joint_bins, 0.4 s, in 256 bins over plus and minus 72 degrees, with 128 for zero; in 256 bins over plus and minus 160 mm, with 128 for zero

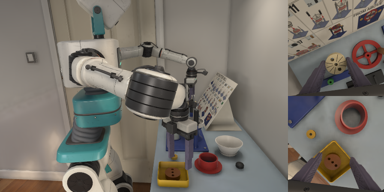R joints 82 59 -103 126 -105 77 -139, 344 -234 69, 0 -1 -100, 48 -88 1, 79. L joints 97 38 -117 66 104 -72 -4, 576 322 104, 1 0 -100, -47 -88 -1, 57. Torso joints 366. Base. Camera 186 -839 495, 6 96 -27, 99 -8 -6

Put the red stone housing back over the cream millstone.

129 108 136 95 139 131 141 175 143 124 129 147 131 120 183 94 128 128 128 128
